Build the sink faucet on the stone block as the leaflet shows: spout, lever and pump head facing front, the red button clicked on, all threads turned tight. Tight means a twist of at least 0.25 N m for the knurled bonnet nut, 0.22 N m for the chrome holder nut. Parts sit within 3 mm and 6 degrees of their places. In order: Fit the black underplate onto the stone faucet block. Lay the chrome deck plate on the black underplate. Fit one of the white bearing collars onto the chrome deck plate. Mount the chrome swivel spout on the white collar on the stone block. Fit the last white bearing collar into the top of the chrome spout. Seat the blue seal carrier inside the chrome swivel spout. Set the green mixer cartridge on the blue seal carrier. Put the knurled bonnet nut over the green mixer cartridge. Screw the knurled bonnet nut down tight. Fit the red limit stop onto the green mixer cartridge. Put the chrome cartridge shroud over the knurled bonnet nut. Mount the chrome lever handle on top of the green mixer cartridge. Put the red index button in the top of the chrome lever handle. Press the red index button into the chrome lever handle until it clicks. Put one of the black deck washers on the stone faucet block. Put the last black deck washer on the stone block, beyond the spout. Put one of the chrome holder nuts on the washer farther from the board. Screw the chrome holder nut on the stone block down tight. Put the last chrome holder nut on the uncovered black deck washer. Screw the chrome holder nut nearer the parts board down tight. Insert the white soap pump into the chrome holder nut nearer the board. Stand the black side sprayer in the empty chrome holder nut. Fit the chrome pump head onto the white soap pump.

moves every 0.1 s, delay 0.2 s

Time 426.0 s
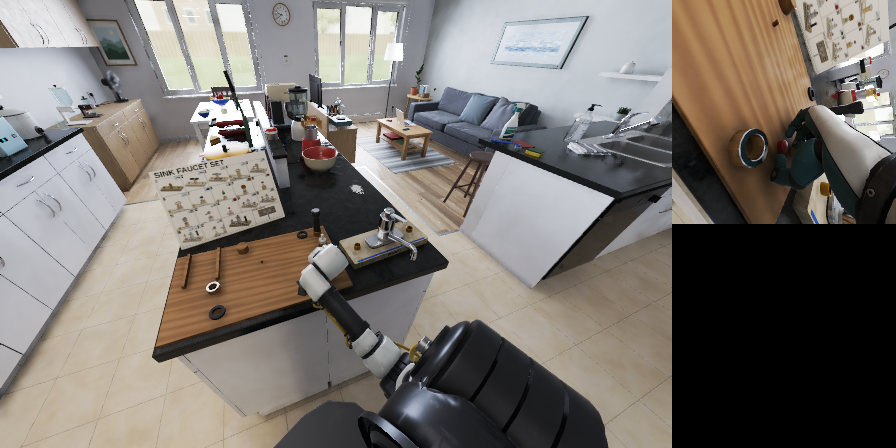C539 R489653381530591527433499574017t517525607i517570608m506543574r490540566l479539559e534634290 E458538

hold
hold
Ri500495501
hold
Rt500497500i500495500
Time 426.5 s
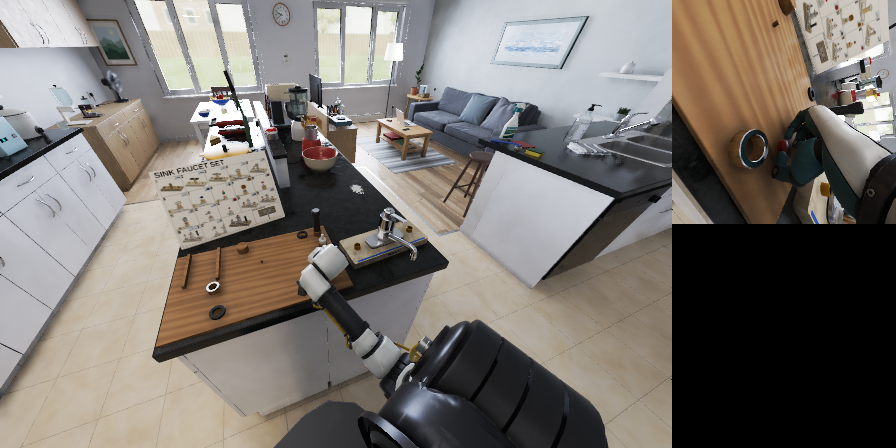C539 R489654381530591527433499574010t517529607i517565607m506543574r490540566l479539559e534634290 E458538

Rt500496500i501495500
Ri501495500
Ri500495500
Ri500496501
